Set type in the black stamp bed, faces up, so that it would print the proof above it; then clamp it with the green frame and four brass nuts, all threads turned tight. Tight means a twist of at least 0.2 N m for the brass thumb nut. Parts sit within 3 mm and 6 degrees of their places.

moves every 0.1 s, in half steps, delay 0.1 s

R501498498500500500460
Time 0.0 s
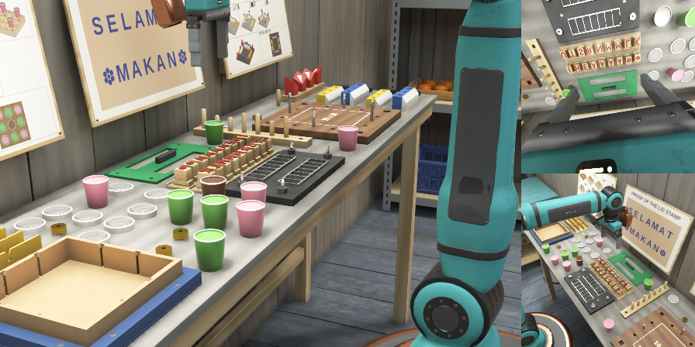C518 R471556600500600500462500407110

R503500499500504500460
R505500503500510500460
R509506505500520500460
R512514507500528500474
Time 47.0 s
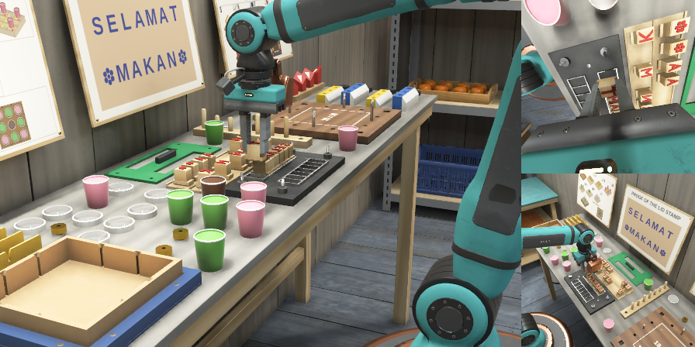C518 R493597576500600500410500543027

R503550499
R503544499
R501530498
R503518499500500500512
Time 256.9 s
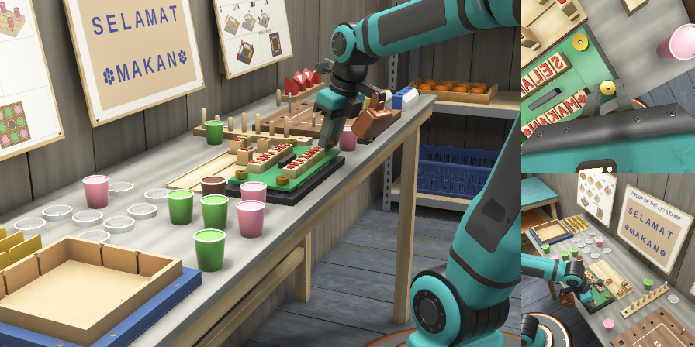C518 R532605610479595521570500571025

hold
R500500500500500500510
hold
hold
R503498499
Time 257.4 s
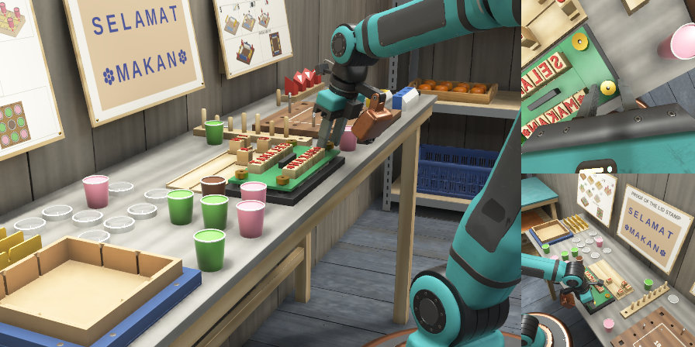C518 R532605610479595521570500571035

R503498499498500499500
R503498499493500492500
R503498499485500485500
R503500499479500479500
R503500499476500477500
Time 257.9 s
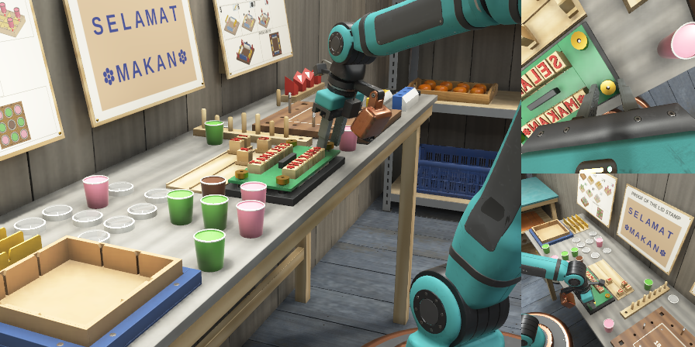C518 R532605610484597516570500571035

R501500498477500476500
R501500498479500477500
R503500499485500485500
hold
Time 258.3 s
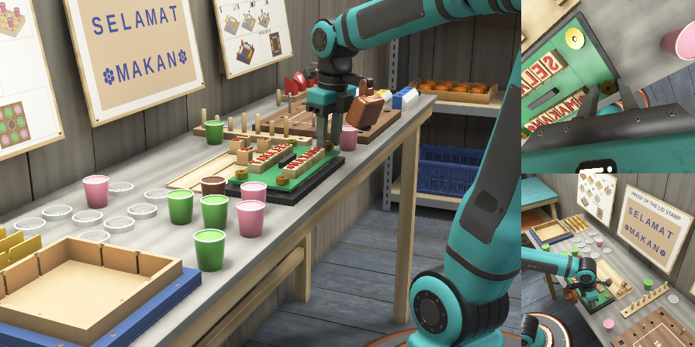C518 R532605610498600503570499571035

hold
R501498498
hold
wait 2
R501498498500454500500
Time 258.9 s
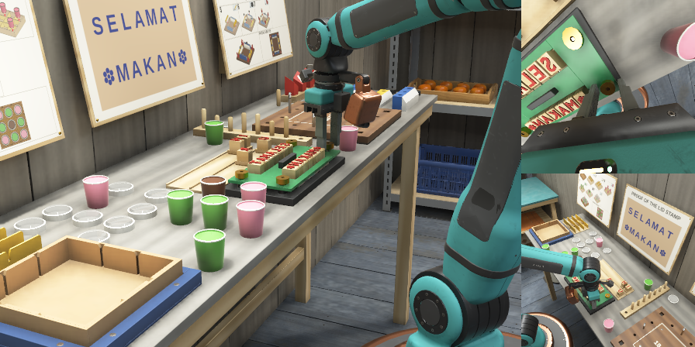C518 R532605610500600501570500571035

R501498498500408500500
R501498498500376500500
R501498498500368500500
R501498498501366498500
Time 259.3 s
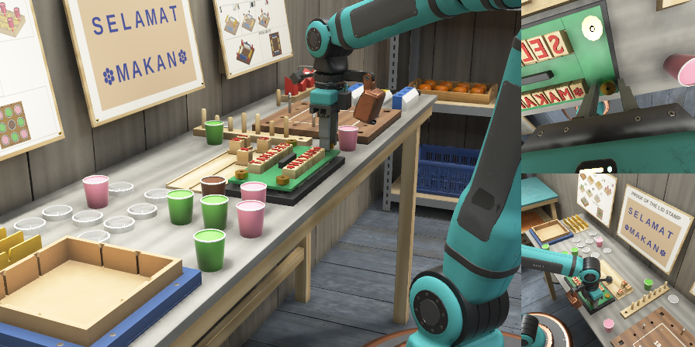C518 R532605610499600500524500597035

R503498499501364498500
R503498499500364500500
R503498499500366500500
R501498498500366500500
